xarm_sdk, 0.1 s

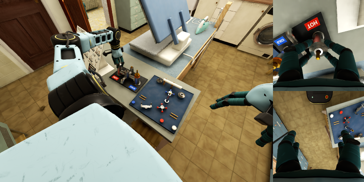R 411 -18 332, 0 0 -100, 0 100 0, 112, tips 19 -66 131, 19 66 131, -19 66 131, -19 -66 131. L 362 657 110, 0 -1 -100, 13 99 -1, 27, tips 19 22 130, 19 -22 130, -19 -22 131, -19 22 130. Base. Head 54 53. Camera 97 62 633, 35 48 -81, 81 -59 0
right.set_servo_cartesian([411.2, -18.2, 331.9, -179.9, -0.1, -180.0])
right.set_gripper_position(850)
right.move_thumb(18.6, -65.8, 131.2)
right.move_index(18.6, 65.7, 131.2)
right.move_middle(-18.6, 65.7, 131.2)
right.move_ring(-18.6, -65.7, 131.2)
left.set_servo_cartesian([361.5, 656.9, 110.3, -179.7, 0.1, 172.6])
left.set_gripper_position(209)
left.move_thumb(18.7, 21.7, 129.9)
left.move_index(18.6, -21.9, 130.3)
left.move_middle(-18.6, -21.7, 130.6)
left.move_ring(-18.6, 21.9, 130.0)
base.move(0.0, 0.0, 0.0)
head.move(54.0, 53.5)

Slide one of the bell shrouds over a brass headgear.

right.set_servo_cartesian([411.0, -18.2, 332.0, -179.9, -0.1, -180.0])
left.set_servo_cartesian([361.5, 657.0, 110.1, -179.8, 0.1, 172.7])
left.set_gripper_position(129)
left.move_thumb(18.7, 20.3, 129.4)
left.move_index(19.1, -18.4, 128.8)
left.move_middle(-18.1, -17.7, 129.7)
left.move_ring(-18.1, 19.0, 129.2)
base.move(-0.1, 0.0, 0.0)
